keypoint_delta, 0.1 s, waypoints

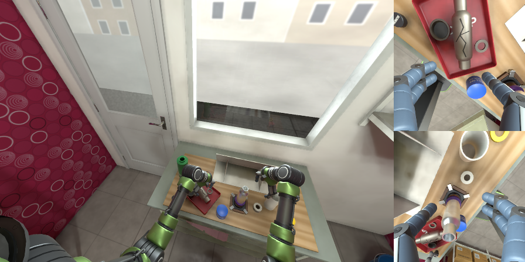R 361 747 377, 0 100 -1, 34 -1 -94, 75, tips 0 -47 145, 12 45 146, -12 45 146. L 40 818 400, 0 100 0, 92 0 40, 75, tips 0 47 146, 12 -45 147, -12 -45 147. Base. Camera 982, 0 66 75, 100 0 0

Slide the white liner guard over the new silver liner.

R604553494520499513479502494t500500500i500500500m500500500 L500500500504500502496500498t500501500i500500500m500500500 B500500500
